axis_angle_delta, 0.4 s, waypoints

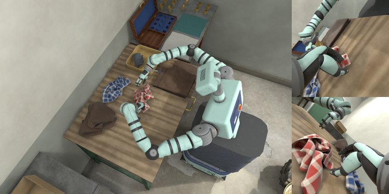R 675 18 867, 11 44 -89, 23 86 46, 50, tips 12 8 104, 18 71 105, 3 70 105. L 572 213 875, 1 0 -100, 14 99 0, 27, tips 13 -20 104, 18 -59 105, 4 -59 105. Base. Camera 200 730 2148, 27 -43 -86, -89 -45 -5

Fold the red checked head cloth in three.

right position: 0.4 2.3 -3.7; rotation: 0.91 -0.40 -0.06 2.9; gripper: 4.9; thumb: 0.0 0.0 0.0; index: 0.0 0.0 0.0; middle: 0.0 0.0 0.0
left position: -0.7 -0.3 -4.2; rotation: 0.23 0.13 -0.96 2.0; gripper: 2.7; thumb: 0.0 0.0 0.0; index: 0.0 0.0 0.0; middle: 0.0 0.0 0.0
